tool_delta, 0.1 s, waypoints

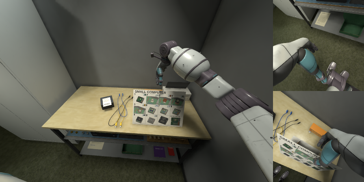R 181 390 606, -2 87 -50, 7 50 87, 56, tips 21 20 153, 30 96 155, 6 96 154. L -220 861 19, 39 88 -27, 68 -47 -55, 119, tips 21 14 152, 30 -130 154, 6 -130 154. Base. Head 12 38. Camera 1512, 0 61 79, 100 0 0

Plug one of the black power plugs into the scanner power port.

R500508534499501500501t500499500i500501500m500500500 L500500500501501500500t500500500i500500500m500500500
